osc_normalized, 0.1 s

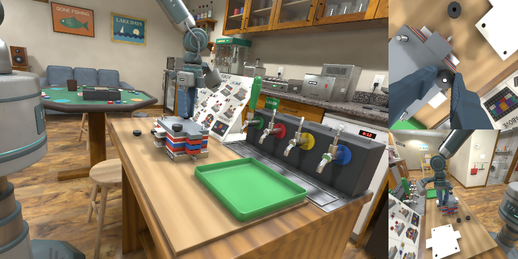R 619 -203 120, 1 -1 -100, 90 43 1, 28. Camera 228 -828 295, 53 79 -30, 84 -53 10

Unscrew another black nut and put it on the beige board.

[-0.020, 0.016, 0.000, -0.002, 0.000, 0.358, 0.97]
